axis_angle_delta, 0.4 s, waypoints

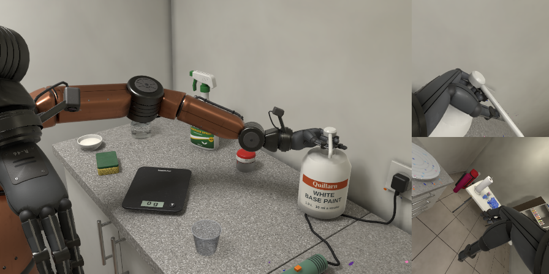R 587 103 1264, 0 0 -100, 100 0 0, 81, tips 13 -10 103, 18 89 104, 3 90 105, -11 90 102. L 410 848 1088, 99 16 5, 15 -98 10, 26, tips 12 2 104, 17 -39 97, 5 -34 92, -10 -81 102. Camera 962 21 1575, -71 54 -45, 60 80 1

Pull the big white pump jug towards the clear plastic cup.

right position: -0.1 -0.2 0.1; rotation: 0.91 -0.41 -0.04 0.2
left position: -0.3 -0.3 1.0; rotation: 0.83 0.55 0.10 1.0; gripper: 1.8; thumb: 0.0 0.0 0.0; index: -0.2 1.6 -1.2; middle: 0.0 -0.1 0.0; ring: 0.0 0.0 0.0
